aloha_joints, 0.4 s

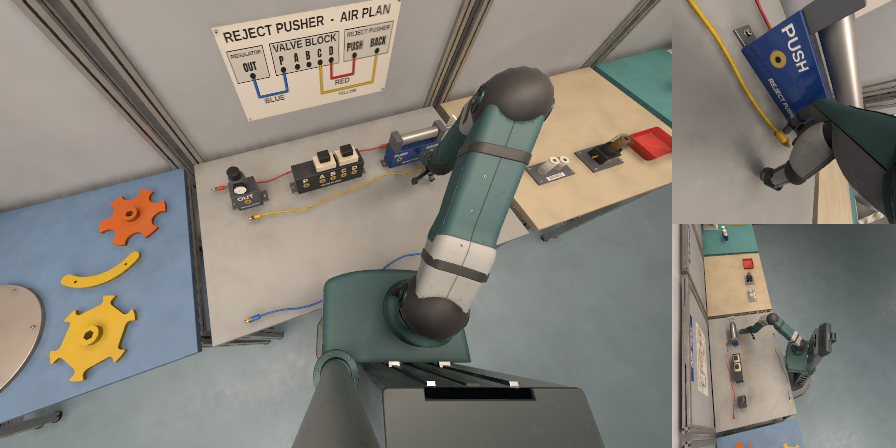R joints 18 46 111 -21 -36, 602 -188 877, 7 -40 -91, 98 17 0, 42, tips 15 7 123, 15 86 124, 6 44 74. Torso joints 698. Base. Head 0 64. Camera 2 173 1628, 44 0 -90, 0 -100 0
[0.320, 0.811, 1.944, -0.368, -0.636, 0.44, 0.015, 0.007, 0.123, 0.015, 0.086, 0.124, 0.006, 0.044, 0.074, 0.698, 0.000, 0.000, 0.000, 0.003, 1.117]

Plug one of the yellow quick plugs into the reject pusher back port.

[0.332, 0.836, 1.936, -0.387, -0.650, 0.36, 0.016, 0.014, 0.109, 0.016, 0.079, 0.109, 0.006, 0.044, 0.075, 0.698, 0.000, 0.000, 0.000, 0.002, 1.116]
